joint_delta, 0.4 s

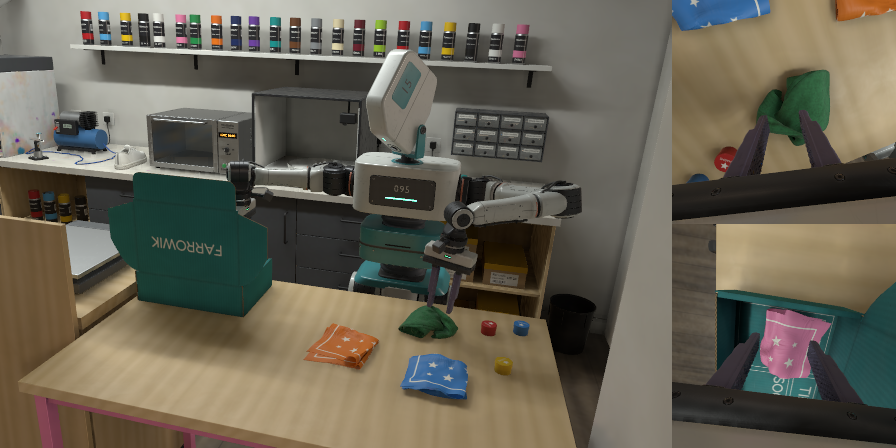R joints 84 79 -68 105 -87 106 -65, 394 -429 136, -1 0 -100, 100 3 -1, 69. L joints 107 45 -105 112 -77 79 51, 414 165 88, -2 -8 -100, -24 -97 8, 43. Torso joints 329. Base. Camera 1767 224 747, -92 -24 -32, -27 96 4

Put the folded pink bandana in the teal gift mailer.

R490509502482494491361497 B500500500
